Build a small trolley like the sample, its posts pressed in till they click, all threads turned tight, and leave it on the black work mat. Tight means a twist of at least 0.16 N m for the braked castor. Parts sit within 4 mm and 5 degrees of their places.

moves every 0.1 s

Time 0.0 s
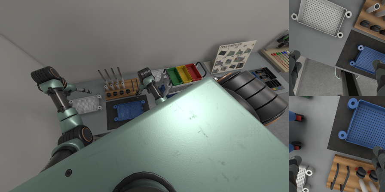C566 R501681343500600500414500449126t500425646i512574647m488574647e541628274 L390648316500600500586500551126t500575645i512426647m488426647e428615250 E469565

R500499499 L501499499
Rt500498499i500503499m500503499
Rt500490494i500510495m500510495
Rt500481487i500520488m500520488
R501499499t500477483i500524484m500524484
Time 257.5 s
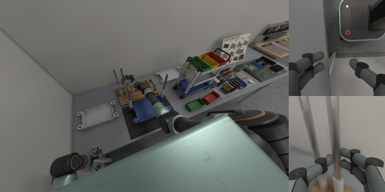C556 R456650399423518561562500579009t500486645i512513647m488512646e534621293 L432674254513599509528505404046t500532646i512469647m488469647e447621173 E478555

Rt500534477m500473485
Rt500534478i500471484
hold
Rm500472485
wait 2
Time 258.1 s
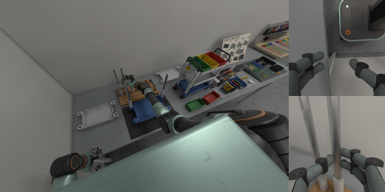C556 R456650399423518561562500579008t500487644i512513647m488512646e534621293 L432674254513599509528505404046t500532646i512469647m488469647e447621173 E478555

R500491499
R501480499501500500500
R505468496504499501500
R510460492507498501500
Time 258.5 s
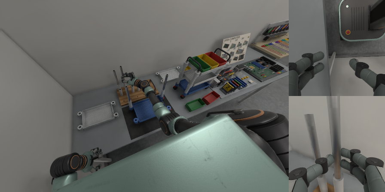C556 R457643399422516561561498579008t500487644i512513647m488512646e534622291 L432674254513599509528505404046t500532646i512469647m488469647e447621173 E478555

R515455487509497501500
R519454482509496501500
R522457474509495501500
R524463468507494501500
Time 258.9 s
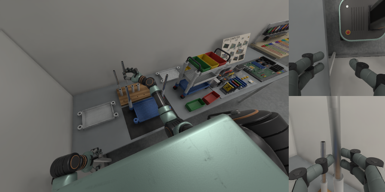C556 R464626392419509558557489581008t500487644i512513647m488512646e541627284 L432674254513599509528505404046t500532646i512469647m488469647e447621173 E478555

R526471462505493501500
R528477458503492500500
R529484456502490499500
R529489455500489498500
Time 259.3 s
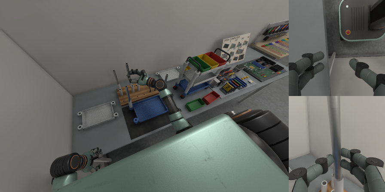C556 R476616373412507548546485587008t500487644i512513647m488512646e555630275 L432674254513599509528505404046t500532646i512469647m488469647e447621173 E478555

R528494455499488497500
R527496453498487496500
R524499452497486496500
R521502450496485496500
